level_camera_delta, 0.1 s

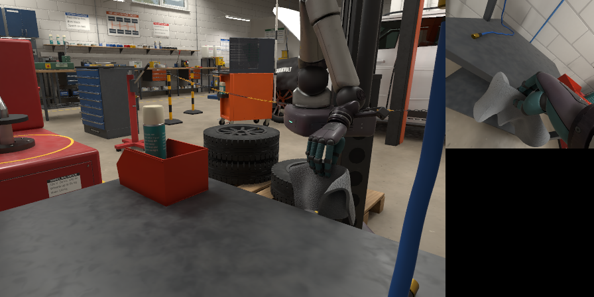R 271 270 764, -13 97 -19, -69 -22 -69, 0, tips 17 40 124, 22 56 126, 4 54 125, -13 51 122, -28 51 109. Camera 346, 0 26 97, 100 0 0

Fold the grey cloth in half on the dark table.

R507497496518505517500t501519492i498488495m500494497r500499499l500500500
